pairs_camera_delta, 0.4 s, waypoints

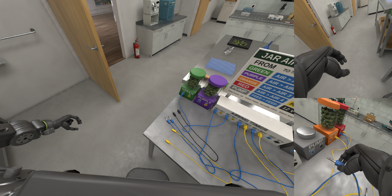R 713 320 417, 21 36 91, 83 43 -36, 9, tips 13 28 104, 20 50 105, 5 50 104, -9 36 47, -18 35 43. L -382 151 539, 37 59 71, 2 77 -64, 21, tips 12 -22 105, 20 -56 105, 6 -56 105, -8 -33 56, -18 -33 50. Base. Head 4 50. Camera 651, 0 -64 -77

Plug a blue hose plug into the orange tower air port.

R: position x=+1 y=+1 z=+0 grip=-9 thumb thumb_x=+2 thumb_y=+18 thumb_z=-7 index index_x=-2 index_y=-10 index_z=-4 middle middle_x=+0 middle_y=-8 middle_z=-4 ring ring_x=+0 ring_y=-1 ring_z=+0 little little_x=+0 little_y=+0 little_z=+0 | L: position x=+1 y=+0 z=-1 rotation rx=+0.1 ry=+0.0 rz=+0.0 thumb thumb_x=+0 thumb_y=+0 thumb_z=+0 index index_x=+0 index_y=-1 index_z=+0 middle middle_x=+0 middle_y=-1 middle_z=+0 ring ring_x=+0 ring_y=+0 ring_z=+0 little little_x=+0 little_y=+0 little_z=-1 | base forward=-15 left=-85 turn_left=-5.6
